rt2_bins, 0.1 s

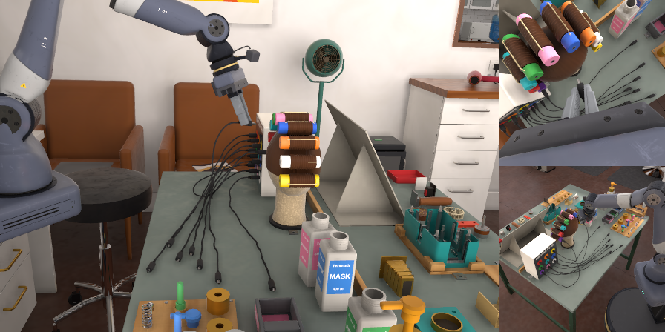R 450 -370 287, 14 -36 -92, -92 -38 1, 12. Base. Camera -439 -1042 545, 76 56 -32, 60 -80 4

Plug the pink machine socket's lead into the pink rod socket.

0 134 125 129 127 127 142 255 128 128 128
